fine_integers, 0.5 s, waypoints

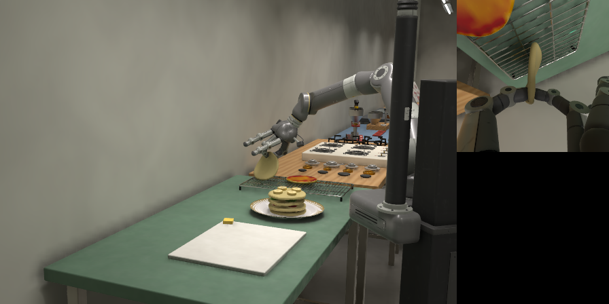R 814 175 112, 30 50 -81, -46 82 34, 4, tips 0 -18 158, 30 122 160, 0 10 160, -30 122 159. Base. Camera -1219 970 510, 94 -29 -17, -29 -96 1
81375,17481,11220,-5473,25937,6310,427,0,-1789,15788,3034,12165,15967,0,969,16019,-3034,12197,15938,0,0,0

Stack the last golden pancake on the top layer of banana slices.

80148,19701,17551,-5448,26087,6173,168,0,-1685,15703,3034,12241,15920,0,824,15899,-3034,12238,15915,-2,-1,-2
